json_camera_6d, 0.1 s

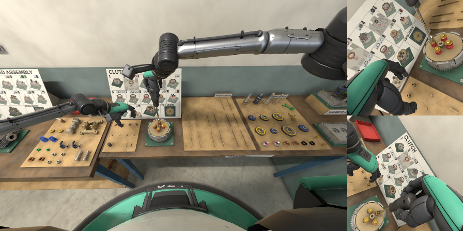R -80 -88 479, 1 63 78, -56 -64 53, 25, tips 16 27 124, 22 68 125, 4 67 125, -12 62 122, -28 64 110. L -239 24 598, 0 64 77, -56 64 -53, 60, tips 15 -9 124, 23 -84 126, 6 -84 125, -10 -41 66, -21 -39 59. Base. Head -3 51. Camera 596, 0 -62 -78
{"right": {"position": [-0.080, -0.088, 0.479], "rotation": [-0.830, 0.438, -0.345, -0.557, -0.640, 0.529], "gripper": 0.025, "thumb": [0.016, 0.027, 0.124], "index": [0.022, 0.068, 0.125], "middle": [0.004, 0.067, 0.125], "ring": [-0.012, 0.062, 0.122], "little": [-0.028, 0.064, 0.110]}, "left": {"position": [-0.239, 0.024, 0.598], "rotation": [0.830, 0.428, -0.358, -0.558, 0.642, -0.526], "gripper": 0.060, "thumb": [0.015, -0.009, 0.124], "index": [0.023, -0.084, 0.126], "middle": [0.006, -0.084, 0.125], "ring": [-0.010, -0.041, 0.066], "little": [-0.021, -0.039, 0.059]}, "base": [0.000, 0.000, 0.000], "head": [-0.051, 0.888]}

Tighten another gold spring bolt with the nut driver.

{"right": {"position": [-0.081, -0.088, 0.480], "rotation": [-0.998, 0.062, -0.030, -0.067, -0.774, 0.629], "gripper": 0.010, "thumb": [0.019, 0.053, 0.115], "index": [0.020, 0.052, 0.120], "middle": [0.004, 0.059, 0.122], "ring": [-0.012, 0.062, 0.122], "little": [-0.028, 0.064, 0.110]}, "left": {"position": [-0.239, 0.024, 0.599], "rotation": [0.830, 0.428, -0.358, -0.558, 0.642, -0.526], "gripper": 0.060, "thumb": [0.015, -0.009, 0.124], "index": [0.023, -0.084, 0.126], "middle": [0.006, -0.084, 0.125], "ring": [-0.010, -0.040, 0.066], "little": [-0.021, -0.039, 0.059]}, "base": [0.000, 0.000, 0.000], "head": [-0.053, 0.886]}
